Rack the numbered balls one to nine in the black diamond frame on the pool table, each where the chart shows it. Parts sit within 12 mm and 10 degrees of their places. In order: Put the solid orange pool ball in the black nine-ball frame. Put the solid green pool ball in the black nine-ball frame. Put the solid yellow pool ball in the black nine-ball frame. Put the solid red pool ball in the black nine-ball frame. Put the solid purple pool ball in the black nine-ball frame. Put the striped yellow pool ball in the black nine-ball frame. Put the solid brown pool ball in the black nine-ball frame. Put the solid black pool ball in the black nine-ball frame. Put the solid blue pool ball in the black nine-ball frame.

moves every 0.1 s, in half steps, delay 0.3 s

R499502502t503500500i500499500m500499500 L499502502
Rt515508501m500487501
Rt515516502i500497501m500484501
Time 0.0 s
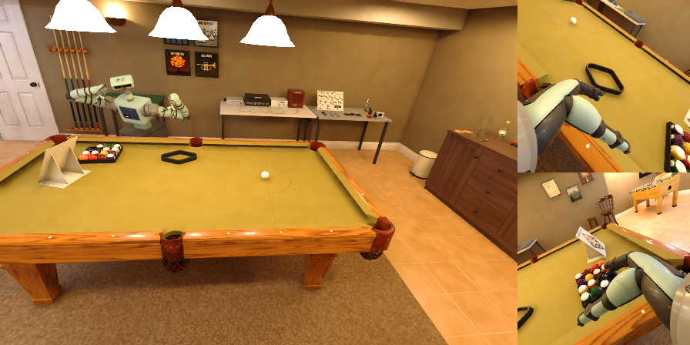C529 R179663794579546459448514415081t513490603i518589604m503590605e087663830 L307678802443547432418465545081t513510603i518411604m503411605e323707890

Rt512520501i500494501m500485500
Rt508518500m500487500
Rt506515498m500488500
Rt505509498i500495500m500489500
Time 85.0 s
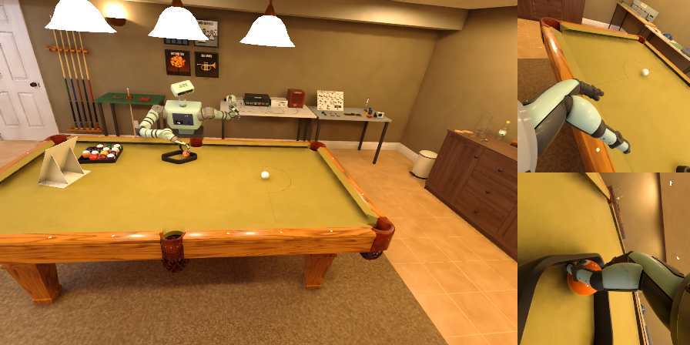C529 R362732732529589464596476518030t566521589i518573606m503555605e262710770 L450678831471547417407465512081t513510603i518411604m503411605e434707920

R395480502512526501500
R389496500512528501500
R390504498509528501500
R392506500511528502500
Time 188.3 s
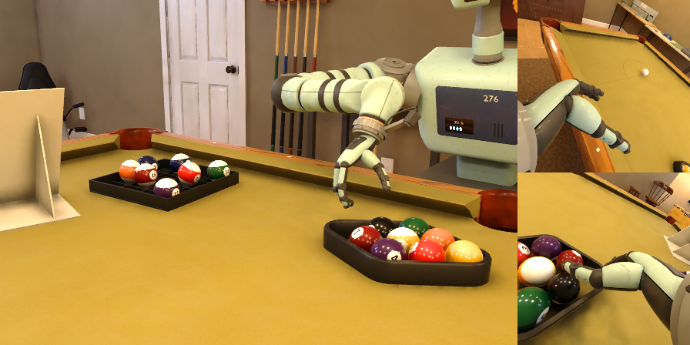C516 R545576478518595476408508462032t570519588i519573605m504556606e518539561 L700529456419547465446465576081t513510603i518411604m503411605e753558528

R419502573504504516500
R419502575504506516500
R421502575504506516500
R421502575505506513500
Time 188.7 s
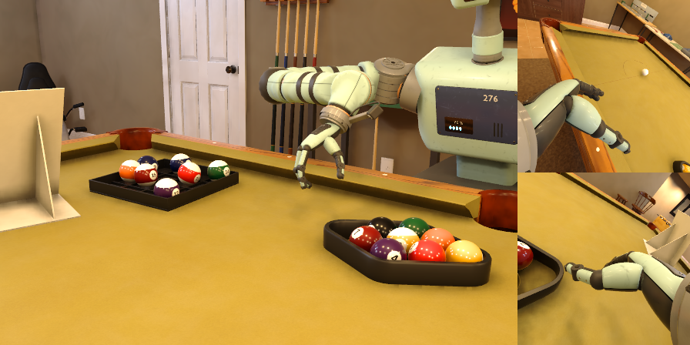C516 R527573494506597477406497465030t567521590i518573605m504556606e512537579 L700529456419547465446465576081t513510603i518411604m503411605e753558528

R421500573505506511500
R423500572507504511500
R421500575507504511500
R421500575507506511500
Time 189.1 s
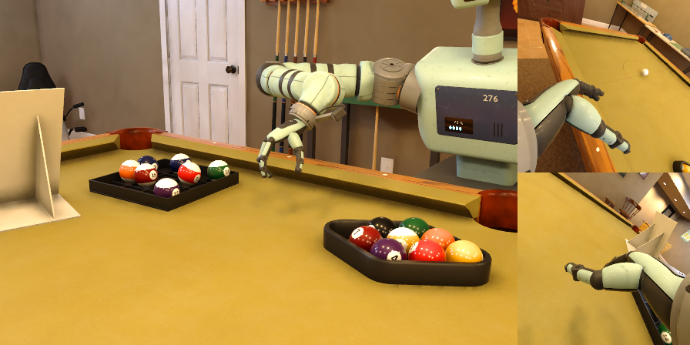C516 R511573508495598479406488468030t566522590i518573605m504556606e510534598 L700529456419547465446465577081t513510603i518411604m503411605e753558528

R421500573506506509500
R423500572508506506500
R423500574510506506500
R421498575510504506500
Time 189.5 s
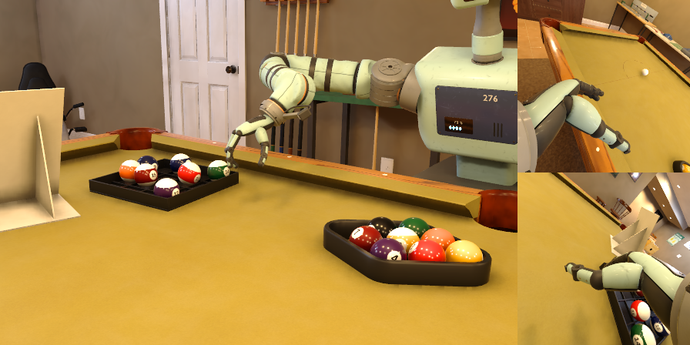C516 R491573527486598484406482471030t566522590i518573605m504556606e513530615 L700529457419547465446465577081t513510603i518411604m503411605e753558528

R423500572510504506500
R423500572509506504500
R421498573511506503500
R423498572511504503500
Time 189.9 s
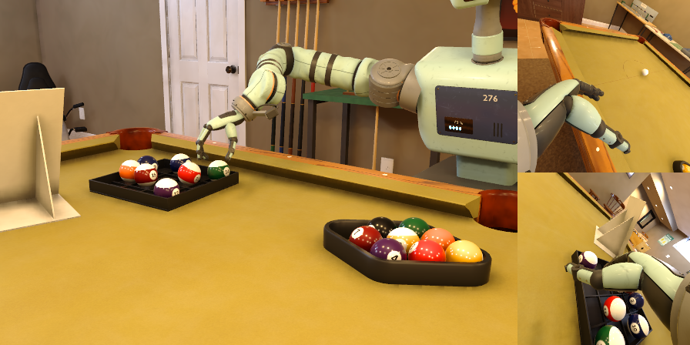C516 R473573543481598491406479473030t566522590i518573605m504556606e518524626 L700529456419547465446465576081t513510603i518411604m503411605e753558528

R423498574511504502500
R423500574513504501500
R422500570513504503500
R424504570513504501500
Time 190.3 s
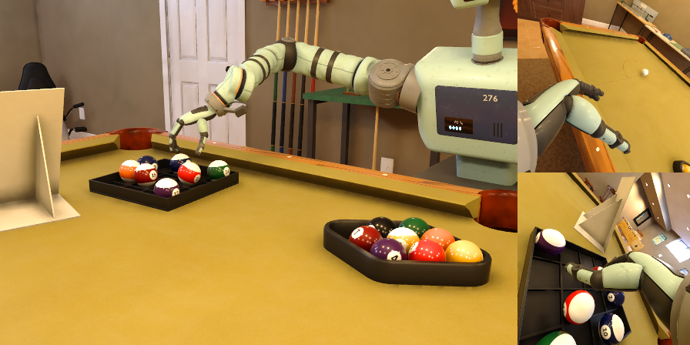C516 R455572559479598500405479475030t566522590i518573605m504556606e521521630 L699529457419547465446465576081t513510603i518411604m503411605e753558528

R430512566513502501500
R445526552509502502500e488516482
R463536534504502501500
R481524517
